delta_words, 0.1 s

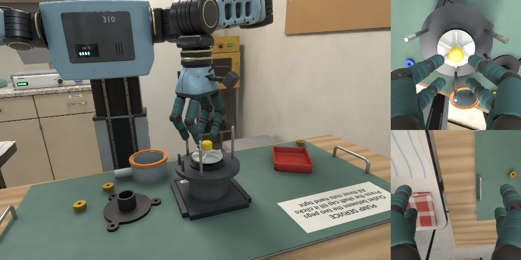R -459 79 423, 0 100 0, 99 0 17, 112, tips 19 -66 131, 19 66 131, -19 66 131, -19 -66 131. L 1 174 489, 0 100 0, -68 0 -73, 30, tips 19 23 131, 19 -23 131, -19 -23 131, -19 23 131. Base. Camera 322, -1 33 94, 100 4 0

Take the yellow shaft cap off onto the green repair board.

R right 0 L left 1 down 14 tipaway 0 open 1t500499500i500500500m500500500r500501500 B500500500
